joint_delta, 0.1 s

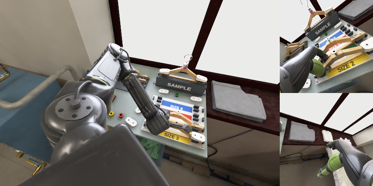R joints 94 27 -64 87 -120 96 -128, 579 -114 399, 0 0 -100, 100 0 0, 96, tips 15 -12 123, 21 106 124, 4 106 125, -13 107 122, -28 104 102. L joints 77 54 -122 136 20 -92 137, 348 239 63, 7 -5 -100, -80 -60 -3, 18, tips 15 -31 124, 24 -63 126, 6 -64 125, -10 -43 56, -22 -41 51. Torso joints 468. Base. Head 54 48. Camera 70 65 639, 39 54 -74, 81 -59 0

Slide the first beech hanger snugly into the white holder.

R500500500501500500500500 L522515517527527485483534t500517500i500483500m500484500r500502506l500502505 B500500500
